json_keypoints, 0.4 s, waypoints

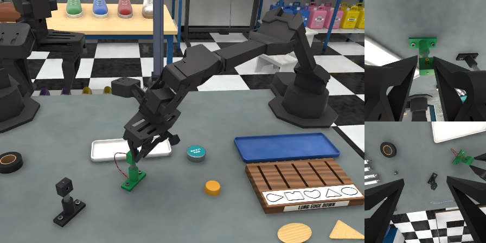R 353 -218 234, 1 0 -100, 6 100 0, 66. L 370 -53 84, -10 -35 -93, 81 -57 13, 23. Camera 900 -33 514, -83 11 -54, 10 99 5
{"right": {"points": [351.4, -218.2, 353.9, 350.4, -261.1, 233.9, 355.9, -175.2, 234.0]}, "left": {"points": [381.8, -11.2, 196.0, 387.3, -65.5, 86.9, 352.1, -40.9, 81.5]}}

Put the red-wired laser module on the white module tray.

{"right": {"points": [351.5, -218.1, 354.2, 350.4, -260.9, 234.1, 355.9, -175.0, 234.3]}, "left": {"points": [382.9, -12.6, 195.1, 388.4, -66.9, 86.1, 353.2, -42.3, 80.6]}}
